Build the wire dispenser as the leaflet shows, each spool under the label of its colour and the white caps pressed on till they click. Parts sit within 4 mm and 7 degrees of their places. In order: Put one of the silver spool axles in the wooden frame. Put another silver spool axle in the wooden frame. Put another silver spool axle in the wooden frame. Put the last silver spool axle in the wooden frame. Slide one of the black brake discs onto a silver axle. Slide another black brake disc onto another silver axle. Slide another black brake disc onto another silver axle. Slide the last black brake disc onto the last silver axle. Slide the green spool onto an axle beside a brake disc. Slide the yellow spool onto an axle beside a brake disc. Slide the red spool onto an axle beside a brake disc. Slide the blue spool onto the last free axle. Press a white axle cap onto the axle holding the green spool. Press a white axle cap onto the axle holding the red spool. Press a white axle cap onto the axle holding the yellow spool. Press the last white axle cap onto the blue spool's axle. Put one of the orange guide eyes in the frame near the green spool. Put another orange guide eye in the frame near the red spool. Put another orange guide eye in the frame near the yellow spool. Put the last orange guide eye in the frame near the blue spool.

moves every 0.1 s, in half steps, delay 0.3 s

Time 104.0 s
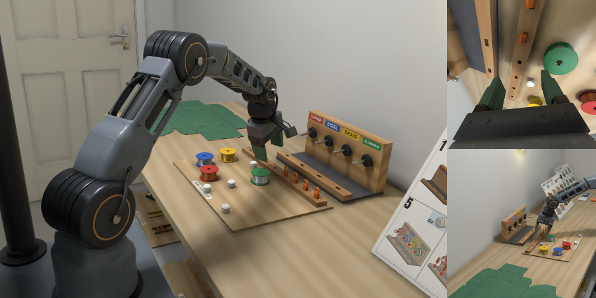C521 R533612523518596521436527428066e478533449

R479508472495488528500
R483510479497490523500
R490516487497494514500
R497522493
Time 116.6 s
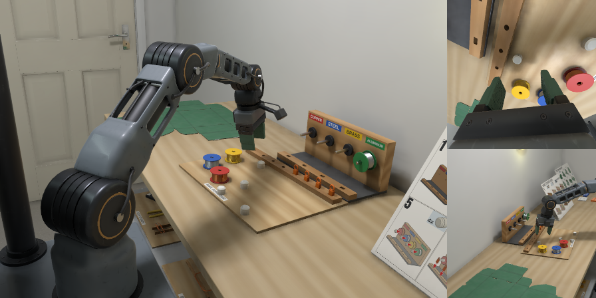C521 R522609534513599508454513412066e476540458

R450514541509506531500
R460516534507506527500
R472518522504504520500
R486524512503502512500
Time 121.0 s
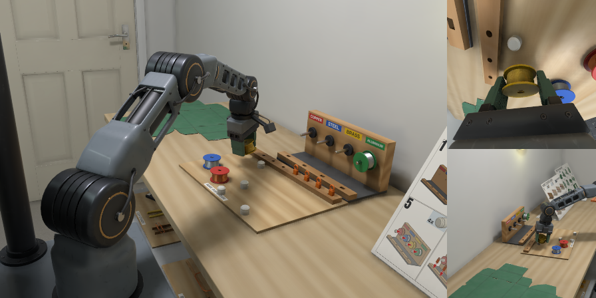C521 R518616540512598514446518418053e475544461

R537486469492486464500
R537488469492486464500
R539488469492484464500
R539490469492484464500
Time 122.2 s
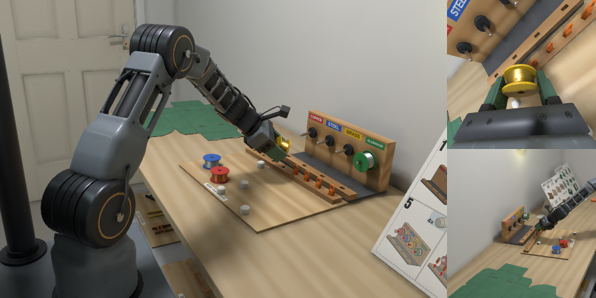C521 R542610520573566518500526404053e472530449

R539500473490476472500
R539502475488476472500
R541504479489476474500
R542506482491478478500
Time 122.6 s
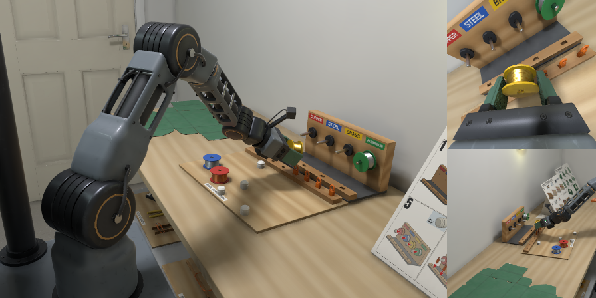C521 R551609514582551528522517404053e474529446

R540506487492480482500
R536504498495486487500
R533502506497494493500
R524500510
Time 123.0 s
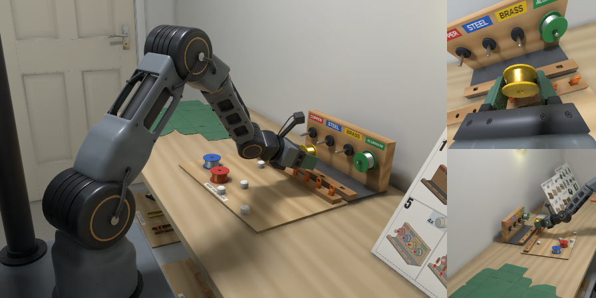C521 R560611510584538539540505409053e480531444

R513498505
R505498502
hold
hold
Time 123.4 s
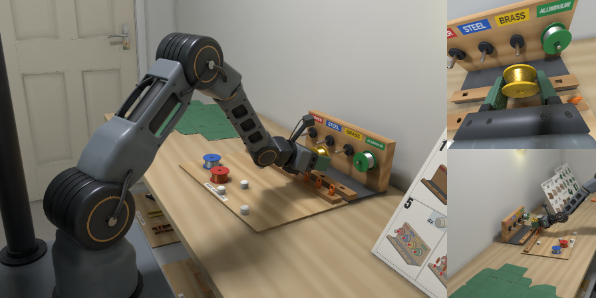C521 R567612510583534543546499411053e484534445

hold
R509500505
R520502511500498500500
R529502518
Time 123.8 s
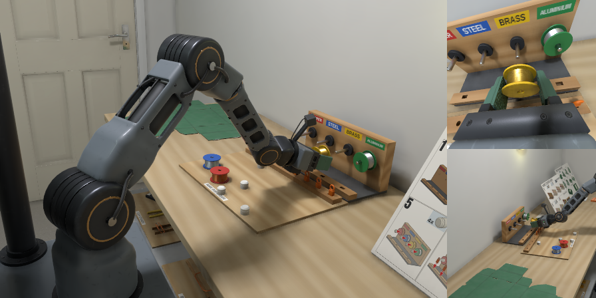C521 R567611511583534543546500411053e485534445

R532500519
R529500518
R525500513
R522498512
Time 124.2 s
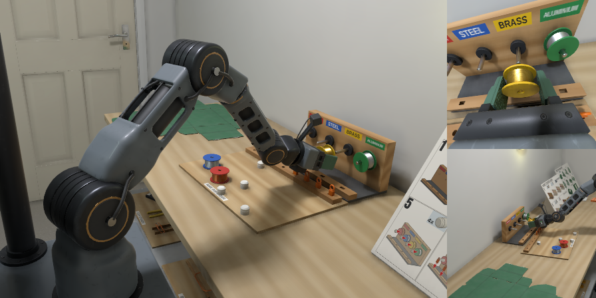C521 R572612514583535544547499412053e487537446

R524498510
R530498514
R535498516
R532498515
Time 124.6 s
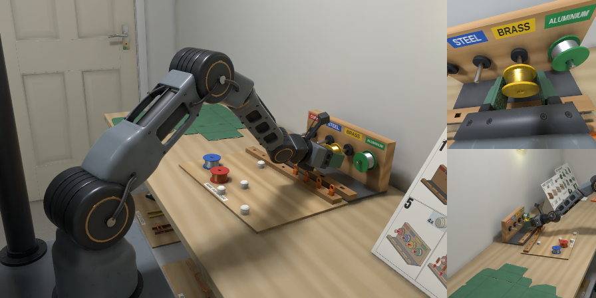C521 R577612517583534544547500412053e490541448

R527498513
R516500508
R509500505
hold
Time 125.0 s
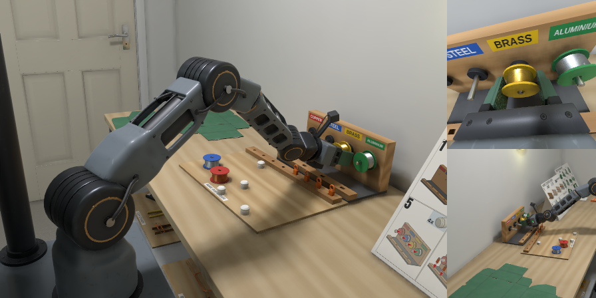C521 R584612520583534544547499412053e493546449

R503500501498500501500
hold
hold
R500502500500500500513
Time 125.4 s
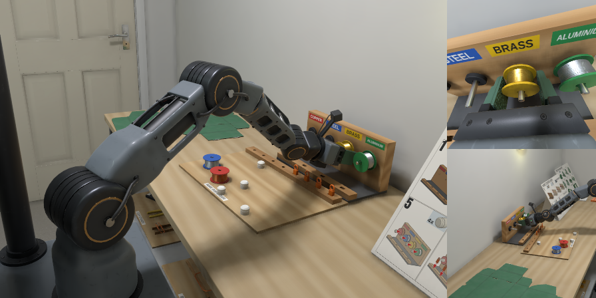C521 R586611521583534544547499412053e494548450

hold
hold
hold
hold
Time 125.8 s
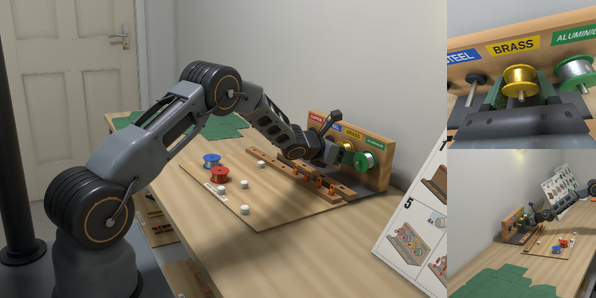C521 R586612521583535543547499412053e494548450

hold
hold
hold
hold
R488498492
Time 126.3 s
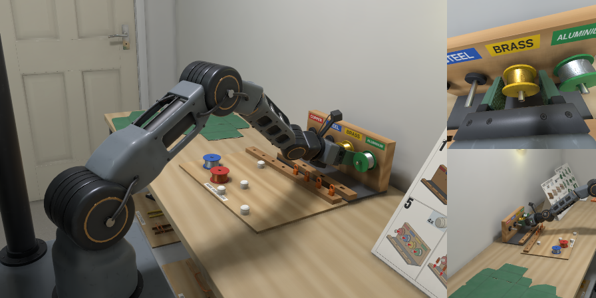C521 R586612521583535543547499412064e494548450

R472498486499502503500
R455494480497508508500
R445496477494514516500
R441494477491516521500
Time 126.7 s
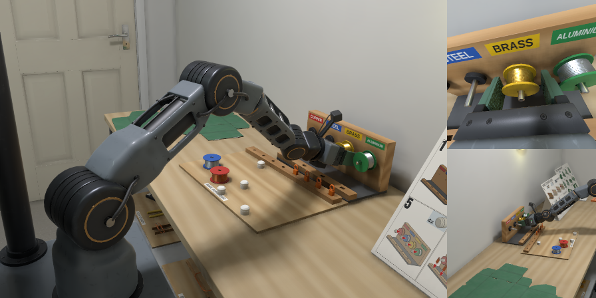C521 R585612520583535543547499412066e494547449

R442494481490516522500
R444496485490514522500
R441498488490512524500
R439498489492512527500
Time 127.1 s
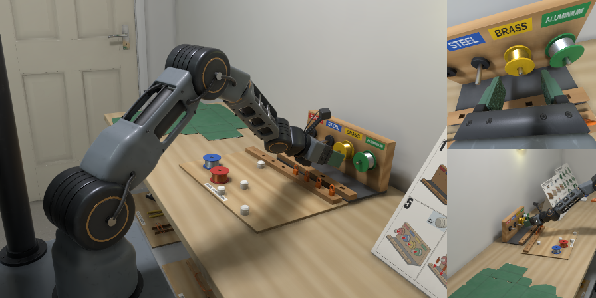C521 R574610516583544535539500408066e487538448

R435500490490512528500
R432500492489510531500
R426500494490510532500
R422500496491510534500
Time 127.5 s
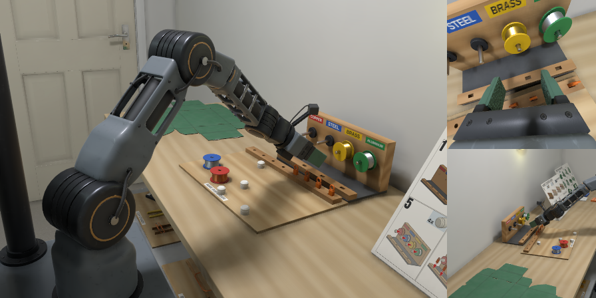C521 R562609513577560524530499405066e480532446

R418502495490508539500
R417502498491506541500
R416502501491504541500
R416504502491504541500
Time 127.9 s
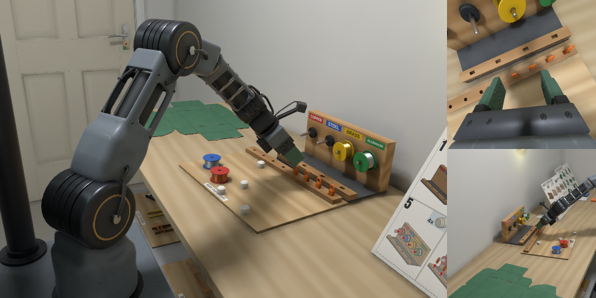C521 R546609511563577513523498403066e474527444

R420504501493504540500
R423504502493504540500
R421504503493502540500
R424506504494500542500
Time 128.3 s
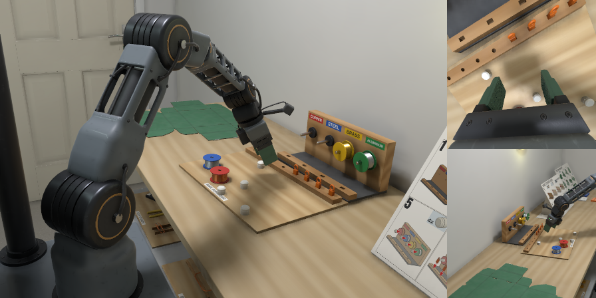C521 R529610510539592505519497402066e470525443

R428506504495500541500
R432508504495502539500
R437508505496502536500
R447510503496500532500
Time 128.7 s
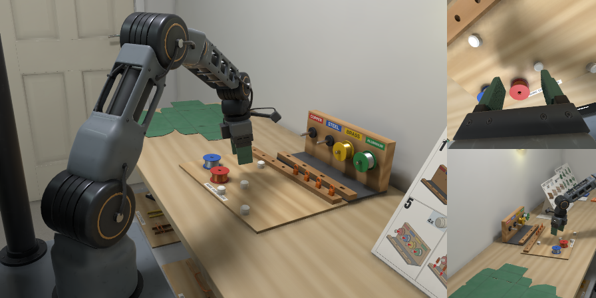C521 R512611511511599500518498402066e469525444

R460512502498500527500
R477516501499500518500
R489520500499500509500
R496518500
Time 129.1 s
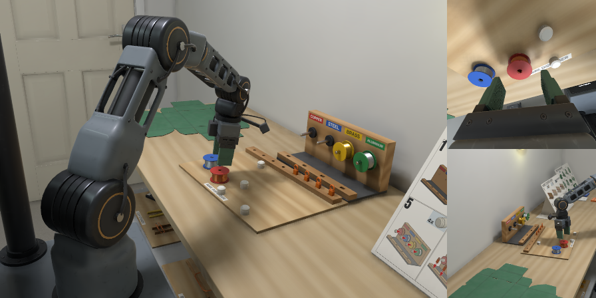C521 R499613511485599496517499402066e469527446

R498510501
R500504500
hold
hold
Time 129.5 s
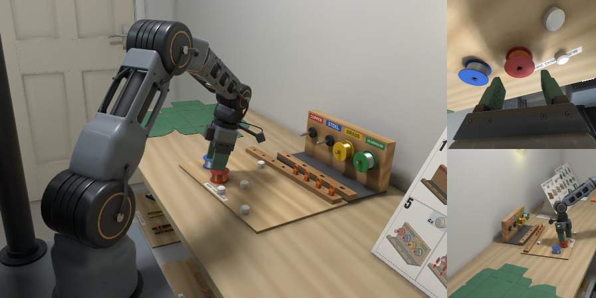C521 R495616511477597496517500401066e471528448

hold
R503512501
R503524501498498501500
R502536499
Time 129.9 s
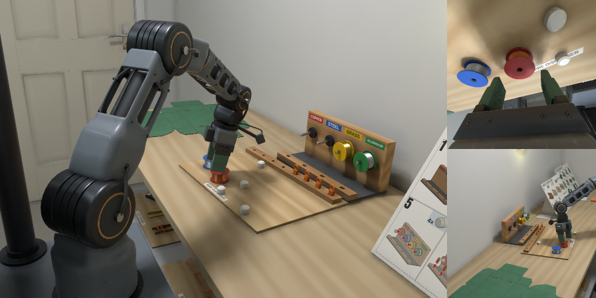C521 R495617511477597496517500401066e471529448

R502540499
R499536498
R500524500
R500514500
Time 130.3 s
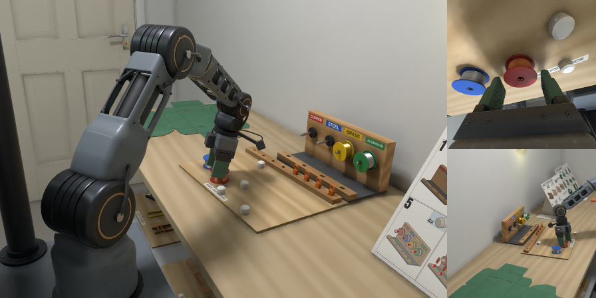C521 R496623511477597495518499402066e472531450

hold
R500506500
hold
hold
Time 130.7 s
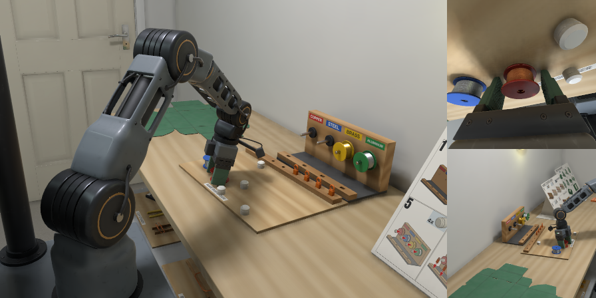C521 R496627511477597495518499402066e473533452

R500506500499500503460
R500506500499500503460
R500506500500500500460
hold
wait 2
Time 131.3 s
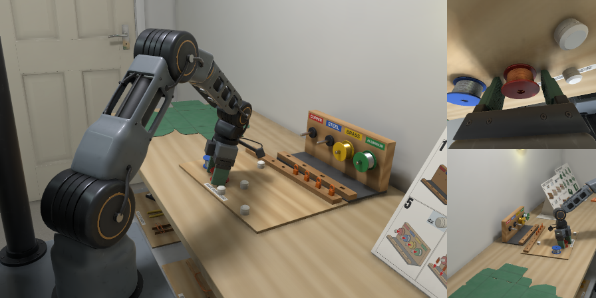C521 R496627511476597495518499402066e473533452

hold
R501506502498500501460
R501506502499500503490
R501506502501500502490
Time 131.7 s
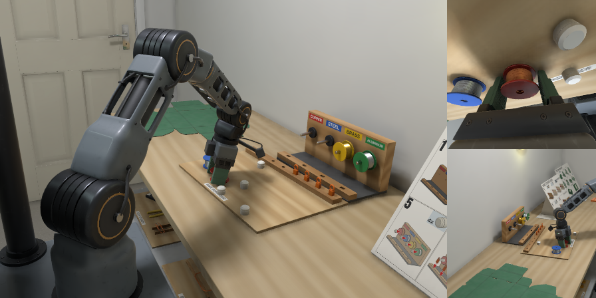C521 R496627511477597495518499402054e473533451

R500500500500500500490
R500486500499498498500
R506476504501498493500
R515476509503498481500
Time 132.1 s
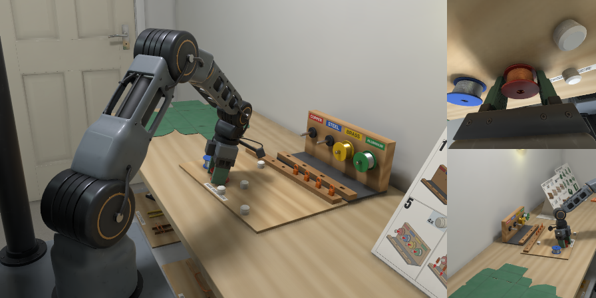C521 R496627511477597495518499402054e473533452

R521482513506498474500
R527486517508498466500
R532488519507498465500
R533490521508496462500
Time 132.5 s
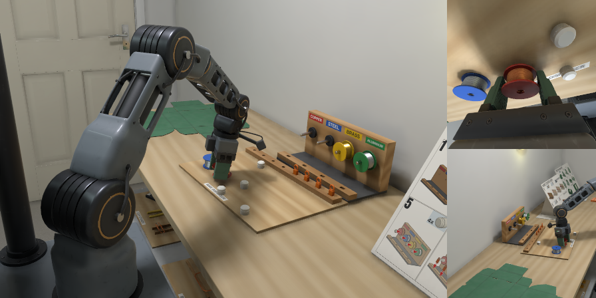C521 R498623512486599496519499402054e471531450

R535490522508496462500
R535490522509496464500
R539492525511494463500
R539492527510494461500
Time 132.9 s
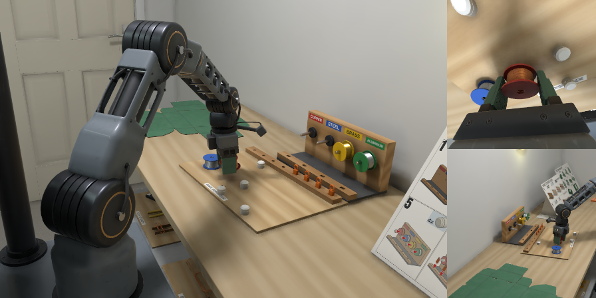C521 R505621517512599502522499402054e468529450

R539490527511496463500
R542490528511494463500
R544490527512494462500
R542490528512494462500
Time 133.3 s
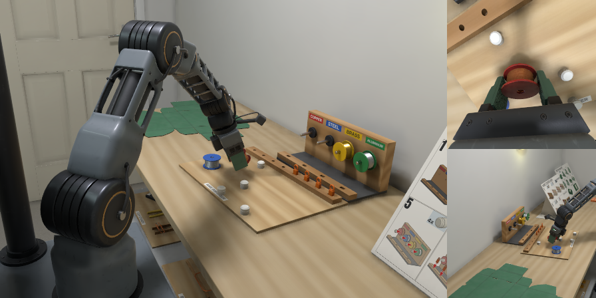C521 R513619522538592510526500403054e466529451

R543488530512494462500
R545488531512492462500
R545486531513492464500
R545486529513492464500
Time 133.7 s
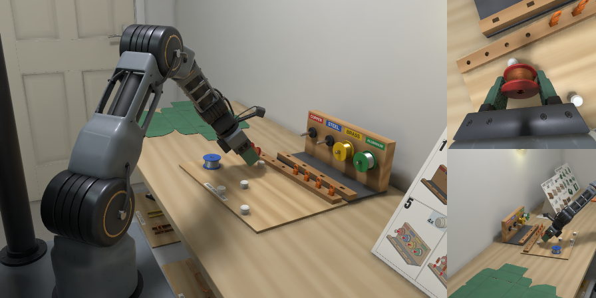C521 R522617528560578519530500405054e466531453

R545486531513492464500
R547488530513490464500
R547486530513490464500
R547486528514490466500
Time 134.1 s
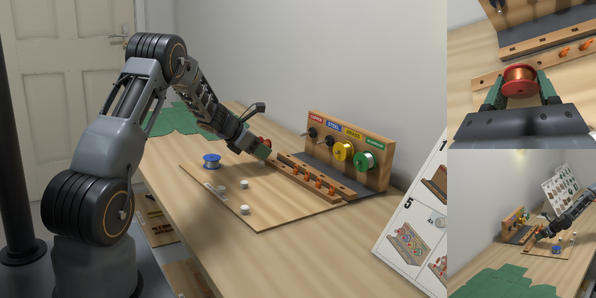C521 R531615535576557530536500407054e467535457

R543488525514492470500
R538490519512492476500
R533492517508494482500
R530496514
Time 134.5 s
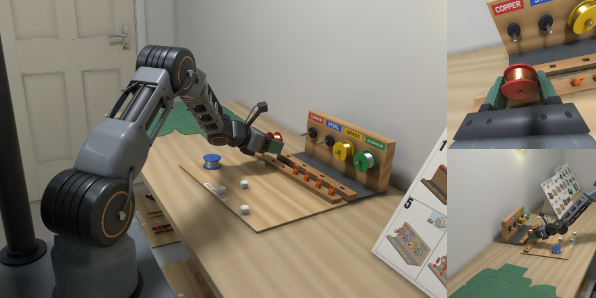C521 R541613542585534541543499410054e471542461

R522498510
R513498505501500497500
R505500502
R503500501
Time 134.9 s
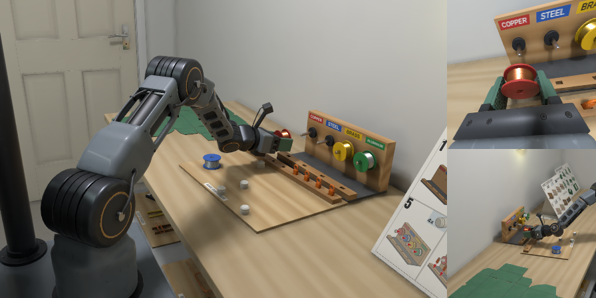C521 R548612546586524545546499411054e475547463

hold
hold
hold
R510498504
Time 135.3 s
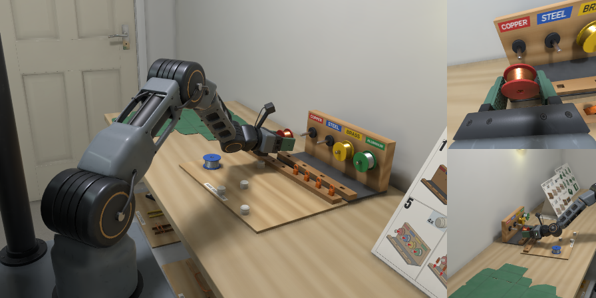C521 R549612546586523545546499411054e476549464

R521498509501498502500
R531498513
R535498516
R533498517498500501500
R527498513
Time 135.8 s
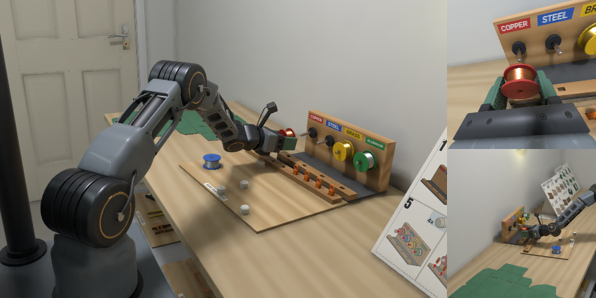C521 R551612547586523545547499412054e477550464

R522498510
R522500512
R528498516
R531498517
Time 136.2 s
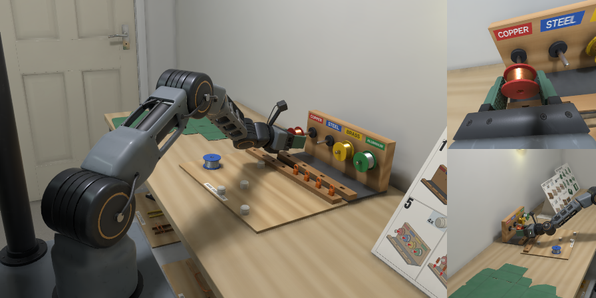C521 R558611551586524545547499412054e480555465

R531498517
R526496515
R517496510
R509498505
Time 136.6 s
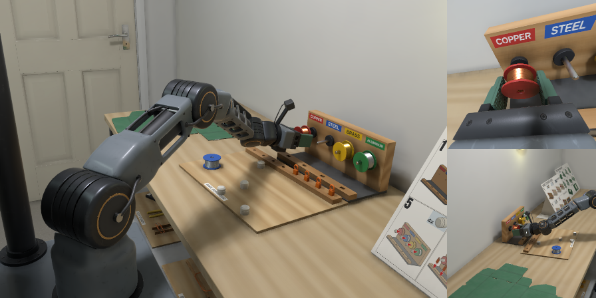C521 R564611554586524545547499412054e483561466

hold
hold
hold
hold
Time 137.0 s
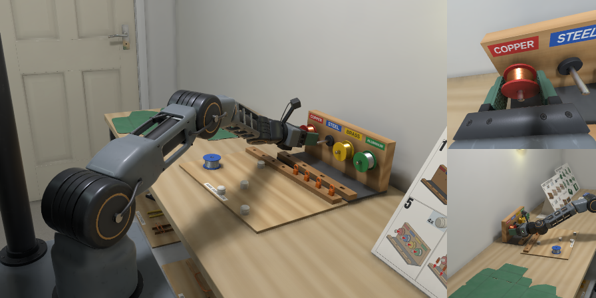C521 R568611557586524545547499412054e485566467

R500500500500500500512
hold
hold
hold
hold
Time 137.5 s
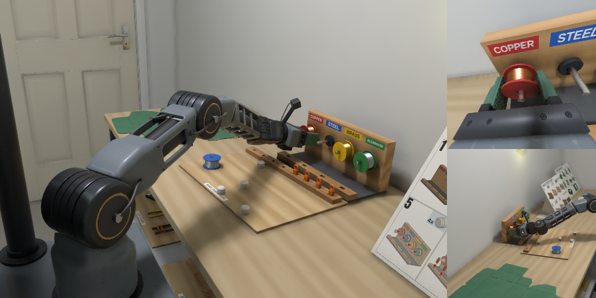C521 R568611557586524545547499412054e485567467

hold
R494500496
R483500490
R467500483498502505500
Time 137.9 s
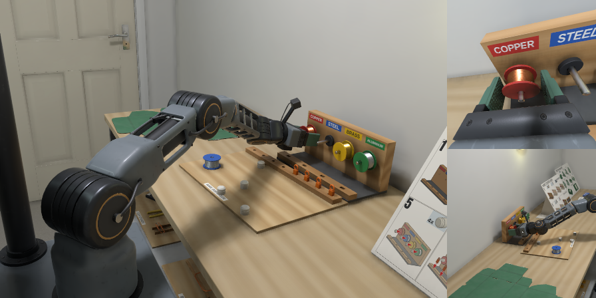C521 R568611557586524546547499412066e485567467

R455502480493504514500
R447504477488506524500
R440506475486508530500
R435506475483508533500
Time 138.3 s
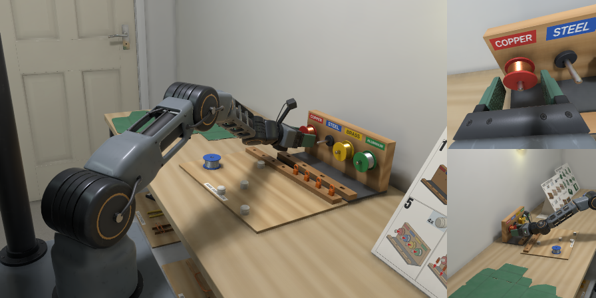C521 R564611554585527544546499411066e483562466

R434506478483506533500
R437506479484506535500
R435506479482506536500
R436504481482506536500
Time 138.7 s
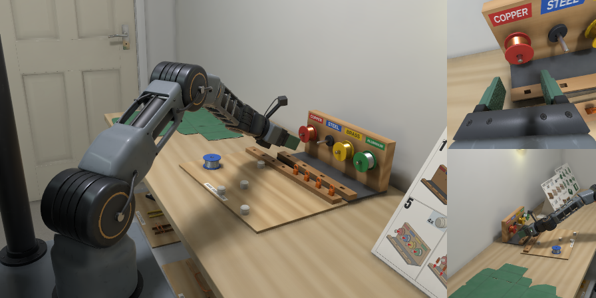C521 R551612549580548536542499409066e477550464

R437502483484504535500
R437502483485504537500
R437502483485504537500
R437502485485502537500
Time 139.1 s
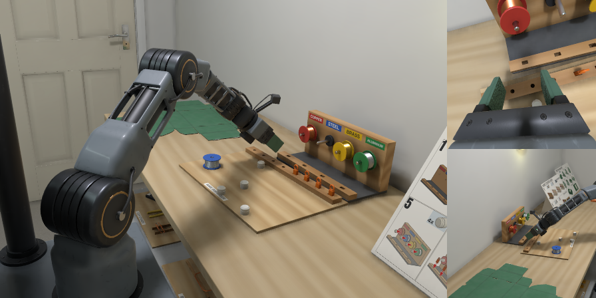C521 R537613544567570526538498408066e473543461

R438500487485502537500
R441498488487502536500
R441498488487502536500
R441498488487500536500
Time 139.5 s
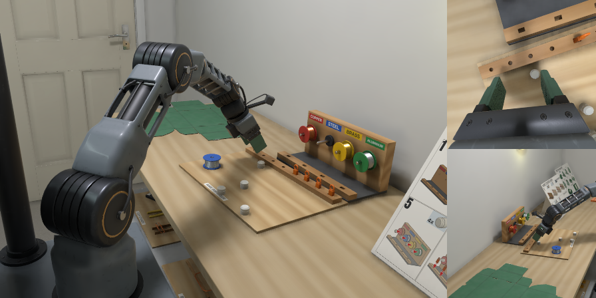C521 R524613541547587516536497407066e470540460

R443500487488500538500
R445498488488500538500
R448498489488500538500
R449498491488500538500
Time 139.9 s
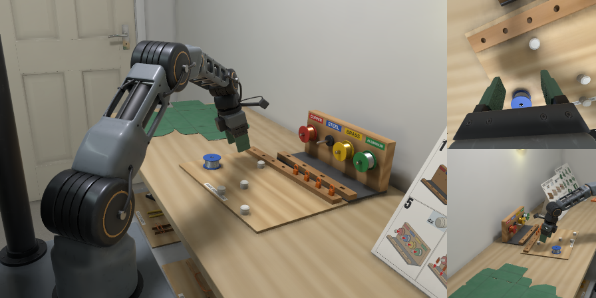C521 R511613538523597506535497407066e469539460

R450498490487500536500
R453498491487500536500
R456500493489500535500
R463502494492500532500
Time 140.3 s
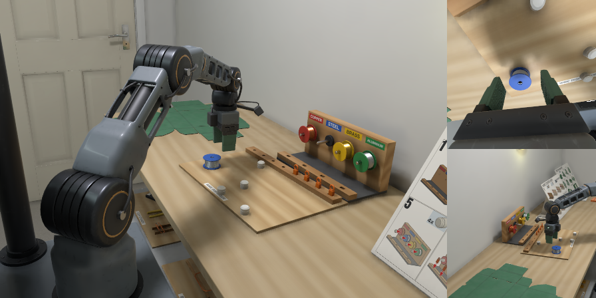C521 R500612535497600497535498406066e470541461

R472506495493500525500
R481512497494500518500
R491520499498500510500
R497520499
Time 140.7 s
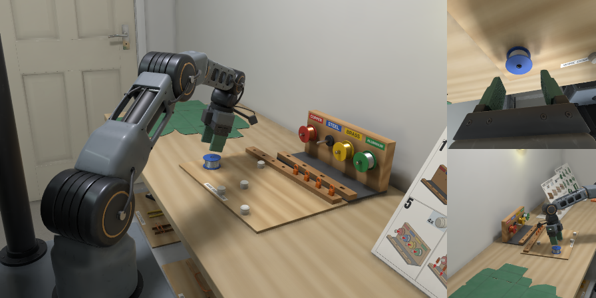C521 R492612534474596489535499406066e472545463

R499514498
R500506500
R500502500498500501500
hold
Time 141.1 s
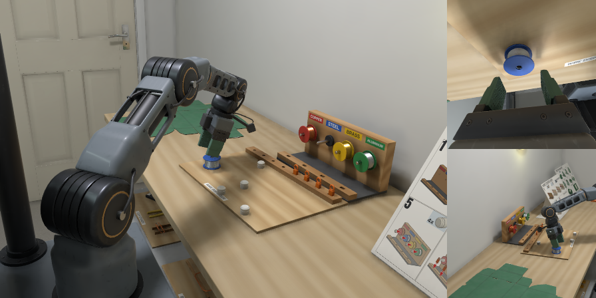C521 R490616534468594488535500406066e473548465

hold
hold
R500510500
R501524502502502499500
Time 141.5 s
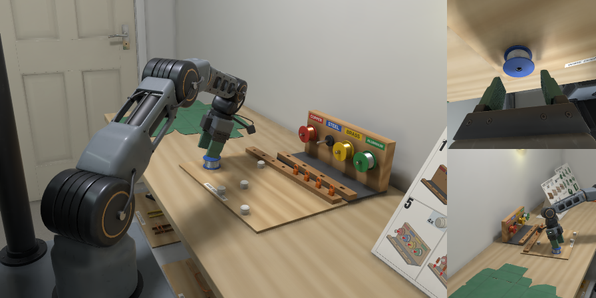C521 R490617534468594487535499406066e473549465

R501536502
R501540502
R500534500
R500526500
